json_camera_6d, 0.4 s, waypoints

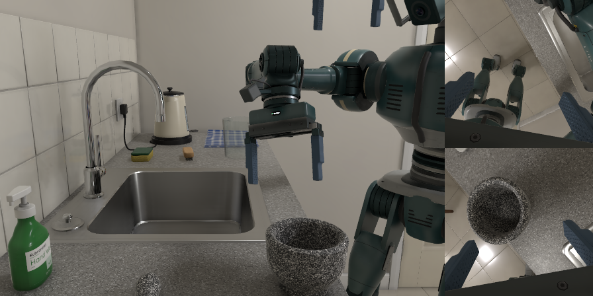R 107 48 667, 1 98 -17, -84 10 54, 110. L 240 -246 749, 0 97 23, -70 -16 69, 110. Camera 1277, 0 -97 -23
{"right": {"position": [0.107, 0.048, 0.667], "rotation": [-0.545, -0.141, -0.826, -0.838, 0.101, 0.536], "gripper": 0.110}, "left": {"position": [0.240, -0.246, 0.749], "rotation": [-0.709, 0.164, -0.685, -0.705, -0.161, 0.691], "gripper": 0.110}}

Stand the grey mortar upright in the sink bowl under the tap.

{"right": {"position": [0.102, 0.067, 0.661], "rotation": [-0.546, -0.140, -0.826, -0.838, 0.103, 0.536], "gripper": 0.076}, "left": {"position": [0.240, -0.246, 0.749], "rotation": [-0.709, 0.164, -0.685, -0.705, -0.161, 0.691], "gripper": 0.110}}
